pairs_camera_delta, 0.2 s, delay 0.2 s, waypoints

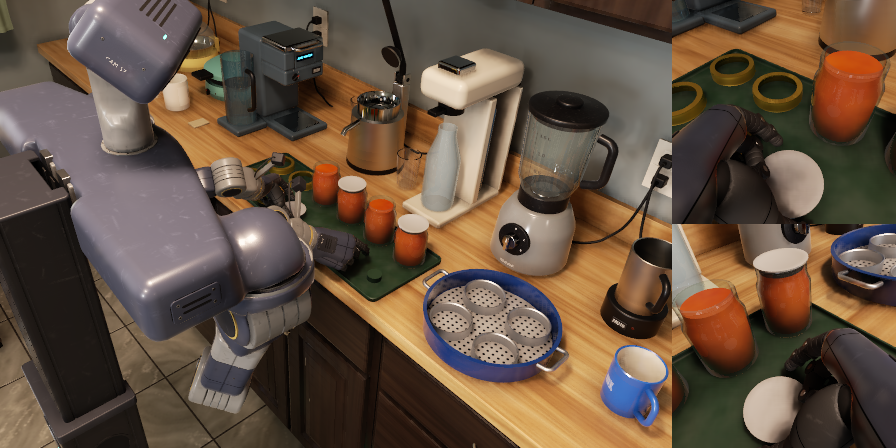R 19 53 1295, 18 20 96, 96 18 -22, 55, tips 15 0 124, 15 94 125, 6 44 74, -10 40 66, -21 39 60. L -107 -40 1420, 55 64 54, 8 60 -80, 55, tips 15 1 124, 15 -95 125, 6 -44 74, -10 -40 66, -22 -39 59. Base. Camera 841, 2 -80 -60

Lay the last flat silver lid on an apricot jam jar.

R: position x=+1 y=+3 z=+4 rotation rx=+0.1 ry=-0.1 rz=+0.2 thumb thumb_x=+0 thumb_y=+0 thumb_z=+0 index index_x=+0 index_y=+0 index_z=+0 middle middle_x=+0 middle_y=+0 middle_z=-1 ring ring_x=+0 ring_y=+0 ring_z=-1 little little_x=+0 little_y=+0 little_z=+0 | L: position x=+0 y=+1 z=+0 rotation rx=+0.1 ry=+0.3 rz=-0.5 grip=+1 thumb thumb_x=+0 thumb_y=+0 thumb_z=+0 index index_x=+0 index_y=+0 index_z=+0 middle middle_x=+0 middle_y=+0 middle_z=+0 ring ring_x=+0 ring_y=+0 ring_z=+0 little little_x=+0 little_y=+0 little_z=+0 | base forward=+0 left=-1 turn_left=+0.0
